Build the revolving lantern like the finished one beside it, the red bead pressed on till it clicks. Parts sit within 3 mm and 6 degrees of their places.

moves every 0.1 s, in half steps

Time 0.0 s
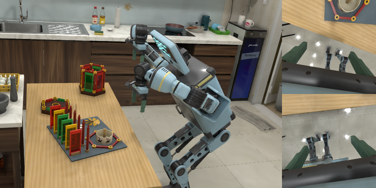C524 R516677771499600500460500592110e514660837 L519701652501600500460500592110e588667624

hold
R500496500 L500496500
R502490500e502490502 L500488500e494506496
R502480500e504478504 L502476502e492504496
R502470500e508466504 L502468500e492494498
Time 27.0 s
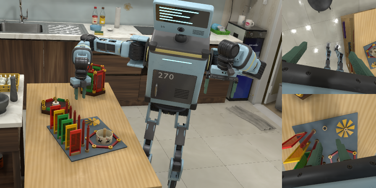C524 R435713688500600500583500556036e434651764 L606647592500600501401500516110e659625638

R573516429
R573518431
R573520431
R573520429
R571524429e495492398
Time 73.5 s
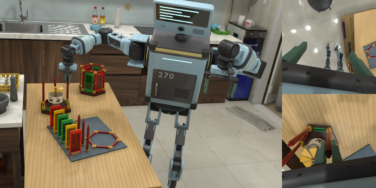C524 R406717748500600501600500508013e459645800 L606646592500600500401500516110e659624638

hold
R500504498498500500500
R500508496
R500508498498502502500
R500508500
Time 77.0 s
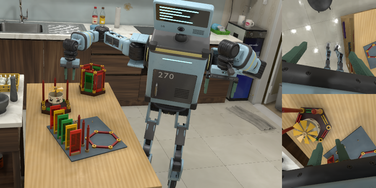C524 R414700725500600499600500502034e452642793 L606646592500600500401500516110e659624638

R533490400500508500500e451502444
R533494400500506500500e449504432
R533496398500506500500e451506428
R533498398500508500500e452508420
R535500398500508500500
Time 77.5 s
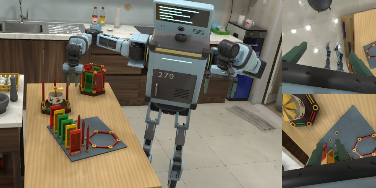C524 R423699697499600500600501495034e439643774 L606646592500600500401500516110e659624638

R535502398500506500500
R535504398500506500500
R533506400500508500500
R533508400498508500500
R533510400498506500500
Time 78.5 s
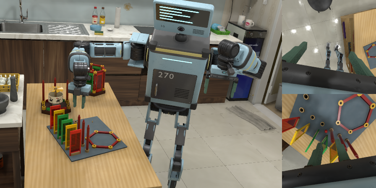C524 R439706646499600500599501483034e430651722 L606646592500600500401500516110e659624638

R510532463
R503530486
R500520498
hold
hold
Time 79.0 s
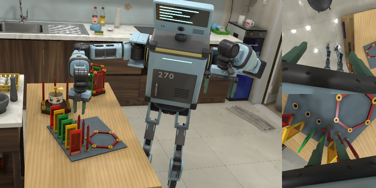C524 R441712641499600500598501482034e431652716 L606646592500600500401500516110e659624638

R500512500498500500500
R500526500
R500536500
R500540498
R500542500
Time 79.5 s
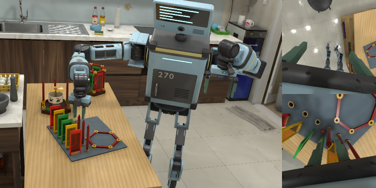C524 R441720641499600499598501482034e432654716 L606646592500600500401500516110e659624638

R500542500
R500536500
R500526500
R500514500
hold
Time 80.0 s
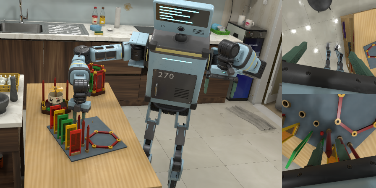C524 R441727641499600499598501482034e432657715 L606646592500600500401500516110e659624638

hold
R500500500500500500474
hold
hold
hold
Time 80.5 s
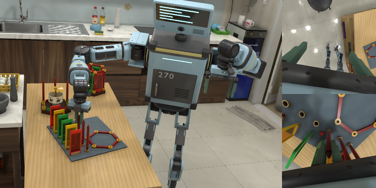C524 R441727641499600499598501482013e432657715 L606646592500600500401500516110e659624638

hold
hold
R500486500500500500494
R500470500
R498446500
R498428502
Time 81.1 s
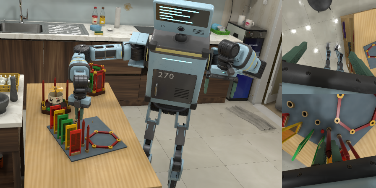C524 R441719641499600499598501482013e432655716 L606646592500600500401500516110e659624638

R498410504
R492402508
R477406525500498500500
R462418544500496500500
R447436561502494500500
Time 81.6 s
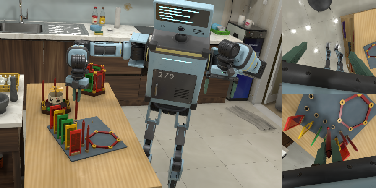C524 R435695648499600499599501484013e430649723 L606646592500600500401500516110e659624638

R439452569502492500500
R435466573500492500500
R434476577500492500500
R432486579500492500500
R430496579502492500500
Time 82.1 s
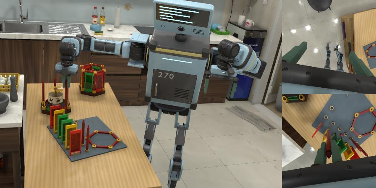C524 R419688667499600499600501491013e429646742 L606646592500600500401500516110e659624638

R430502577502492500500
R430506577500492500500e507502558
R432512579500492500500
R432516579500492500500
R432522577502494502500
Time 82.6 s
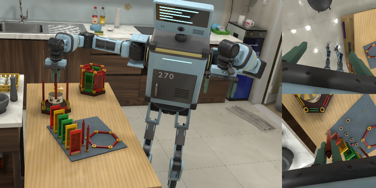C524 R398691691500600500600500499013e432645757 L606646592500600500401500516110e659624638

R431528575502494502500
R433534573500492500500
R435540573500492500500e509504526
R439552569500494502500e505506516
R445560563500494502500e505506512
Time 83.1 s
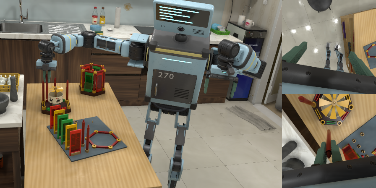C524 R381702710500600500600500505013e434645764 L606646592500600500401500516110e659624638

R458568548500494500500
R471568531
R487556515
R496534504
R500516500
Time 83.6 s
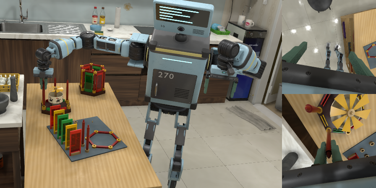C524 R376716716500600500600500508013e434646763 L606646592500600500401500516110e659624638

hold
R500500500
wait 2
R500504498
R500508498
R500510498
R500508498
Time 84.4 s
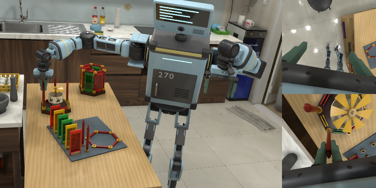C524 R375718716500600500600500508013e433646763 L606646592500600500401500516110e659624638

R500508498
R500508500
R500510500
R500512500
R500512500
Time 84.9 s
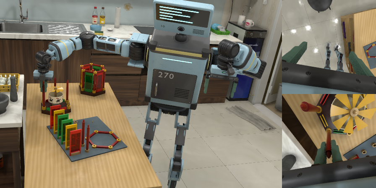C524 R376721715500600500600500508013e433647762 L606646592500600500401500516110e659624638

R500510500
R500510500
R500510500
R500508500
hold
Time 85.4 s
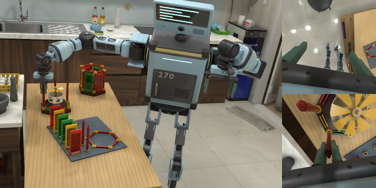C524 R375723715500600500600500508013e433647761 L606646592500600500401500516110e659624638

hold
hold
hold
R500500500500500500517
hold
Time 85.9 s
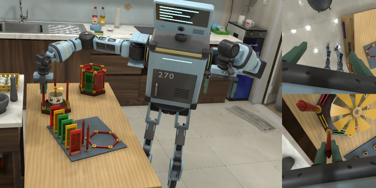C524 R375723715500600500600500508013e433647761 L606646592500600500401500516110e659624638

hold
hold
R500498500
R500484500
R500464500
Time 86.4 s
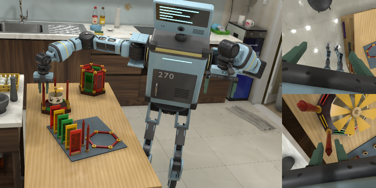C524 R375722715500600500600500508030e433647761 L606646592500600500401500516110e659624638

R500444502e509500520
R502430500
R508436492
R515450483
R534460458500502500500
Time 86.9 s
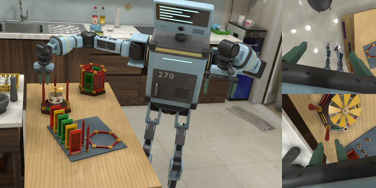C524 R377706714500600500600500508030e434646765 L606646592500600500401500516110e659624638

R553468435500506500504
R566476423500508500500
R570482419500508500500
R570488419500506498500
R568492417500506498500e488510463
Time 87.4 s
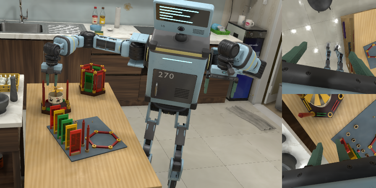C524 R394700694499600500600501501034e433645760 L606646592500600500401500516110e659624638

R568496419500508500500
R570496419500508500500
R570498419500506500500
R570500417500506500500
R570504419500508498500
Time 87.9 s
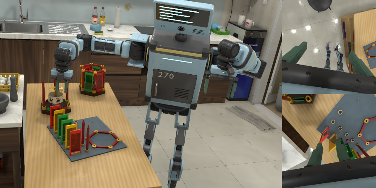C524 R413699671499600500600501495034e430646746 L606646592500600500401500516110e659624638

R570504419500508498500
R570506419498506500500
R570508419498506500500
R570510419500508500500
R568514419500508500500
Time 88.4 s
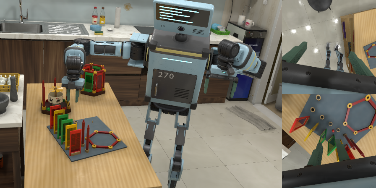C524 R432701649499600500599501488034e430648725 L606646592500600500401500516110e659624638

R568520419500506500500
R566524423500506500500e520506417
R555530435500506500500
R542534450
R523532473498502500500
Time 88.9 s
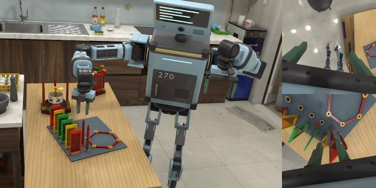C524 R447707631499600500598501482034e435651705 L606647592500600500401500516110e659624638

R508528492
R500518500
R500506500
hold
hold
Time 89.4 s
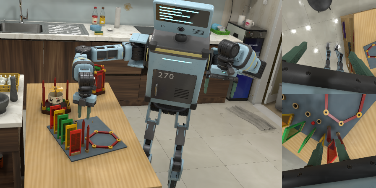C524 R449712629499600500598501482034e435652704 L606646592500600500401500516110e659624638

R500512500
R500526500
R500536500
R500540498
R500542500
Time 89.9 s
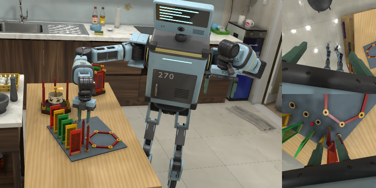C524 R449719628499600500598501482034e436655703 L606646592500600500401500516110e659624638

R500542500
R500534500
R500526500
R500514500
hold
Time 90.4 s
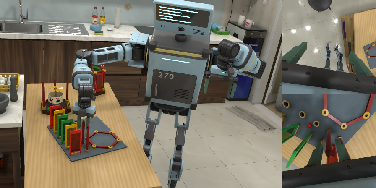C524 R449727628499600500598501482034e436658703 L606646592500600500401500516110e659624638

hold
R500500500500500500474
hold
hold
hold
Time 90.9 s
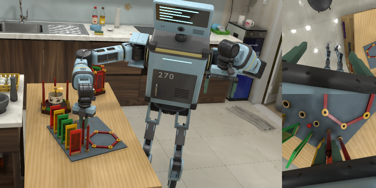C524 R449727628499600500598501482013e436658703 L606646592500600500401500516110e659624638

hold
hold
R500500500500500500494
hold
hold
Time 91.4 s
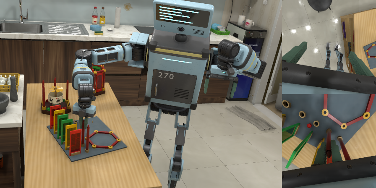C524 R449727628499600500598501482013e436658703 L606646592500600500401500516110e659624638

hold
hold
hold
hold
hold
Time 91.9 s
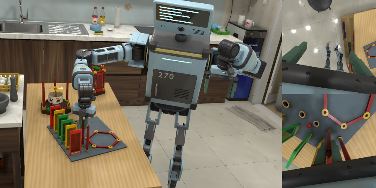C524 R449727628499600500598501482013e436658703 L606646592500600500401500516110e659624638

hold
R500498500
R500488500
R498474500
R498462504
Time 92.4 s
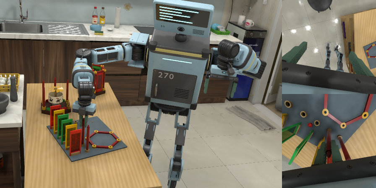C524 R448723629499600499598501482013e436657703 L606646592500600500401500516110e659624638

R495456512
R486456539500498500500
R475460565500494500500
R468466584500492498500
R466472590502492498500
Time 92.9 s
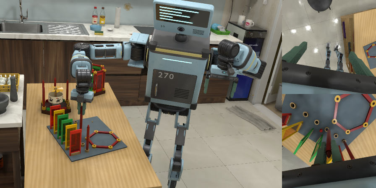C524 R443712644499600499599501486013e431652717 L606646592500600500401500516110e659624638

R464478594502494500500
R464482594500494500500
R464484594500492500500
R464488596502492500500
R462490596502494500500
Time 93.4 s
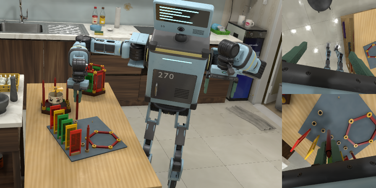C524 R433708670499600500600501493013e429647743 L606646592500600500401500516110e659624638

R462492596502494500500e514488595
R464494596500492500500
R464496596500492500500
R462498596502492500500
R462498594502492500500
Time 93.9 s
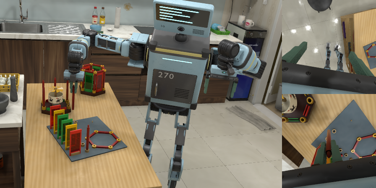C524 R423707696499600500600501500013e436644769 L606646592500600500401500516110e659624638

R462502594500494500500
R464506596500494500500e544494574
R464512596500492500500e543498564
R464518590502492500500e541496556
R471526573e530496539
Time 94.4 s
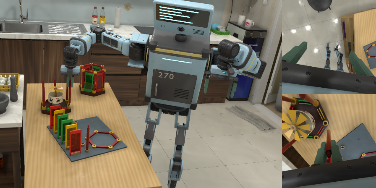C524 R414710721500600500600500507013e447641787 L606646592500600500401500516110e659624638

R478530553500496500500e519500523
R487530529e509502512
R496526510e500504500
R500514500
hold
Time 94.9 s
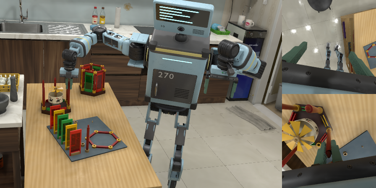C524 R412717727500600500600500508013e449642790 L606646592500600500401500516110e659624638

hold
hold
hold
R500504498
R500508496
R500508496
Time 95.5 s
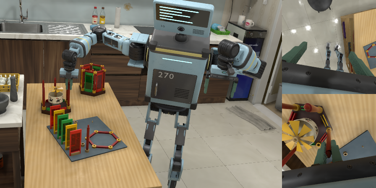C524 R412718726500600500600500508013e449642790 L606646592500600500401500516110e659624638

R500508498
R500508500
R500510500
R500512500
R500512500
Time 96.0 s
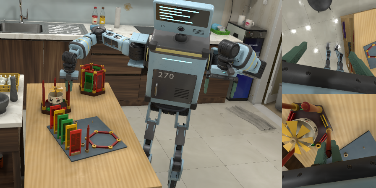C524 R412720726500600500600500508013e448642789 L606646592500600500401500516110e659624638

R500510500
R500510500
R500512500
R500510500
hold
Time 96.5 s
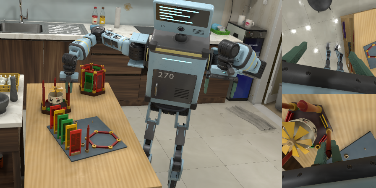C524 R412723726500600500600500508013e448642788 L606646592500600500401500516110e659624638

hold
hold
R500500500
hold
hold
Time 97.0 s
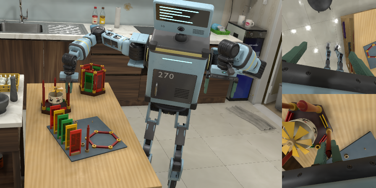C524 R412723726500600500600500508013e448642788 L606646592500600500401500516110e659624638

R500500500500500500517
hold
hold
hold
hold
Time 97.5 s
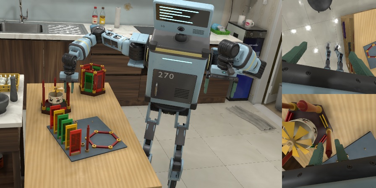C524 R412723726500600500600500508030e448642788 L606646592500600500401500516110e659624638

R500488500
R500470500e506500508
R500450500e511498512
R500434500e511492512
R504436496e506490506
